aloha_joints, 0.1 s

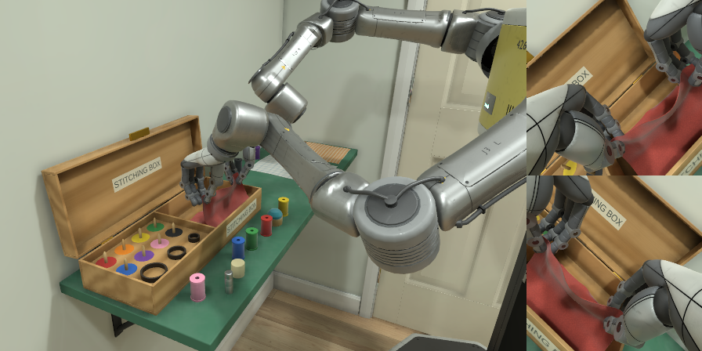R joints 94 31 -104 83 -124 56 -86, 696 -21 96, 5 0 -100, 100 -7 5, 0, tips 18 48 132, 25 60 135, 6 59 134, -11 57 131. L joints 48 35 -46 94 40 -65 29, 739 118 104, 4 -2 -100, -88 47 -5, 0, tips 18 -48 132, 24 -63 135, 6 -59 135, -11 -58 131. Torso joints 740. Base. Camera 490 875 498, 14 -91 -39, -99 -17 3
[0.834, 0.610, -0.801, 1.649, 0.706, -1.141, 0.500, 0.00, 0.018, -0.048, 0.132, 0.024, -0.063, 0.135, 0.006, -0.059, 0.135, -0.011, -0.058, 0.131, 1.644, 0.536, -1.810, 1.440, -2.157, 0.977, -1.497, 0.00, 0.018, 0.048, 0.132, 0.025, 0.060, 0.135, 0.006, 0.059, 0.134, -0.011, 0.057, 0.131, 0.740, 0.000, 0.000, 0.000]

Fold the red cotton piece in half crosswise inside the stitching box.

[0.834, 0.584, -0.809, 1.592, 0.687, -1.094, 0.483, 0.00, 0.018, -0.059, 0.128, 0.023, -0.056, 0.132, 0.006, -0.056, 0.133, -0.011, -0.057, 0.131, 1.622, 0.525, -1.815, 1.402, -2.178, 0.953, -1.504, 0.00, 0.018, 0.058, 0.128, 0.023, 0.052, 0.132, 0.006, 0.058, 0.133, -0.011, 0.057, 0.131, 0.740, 0.000, 0.000, 0.000]
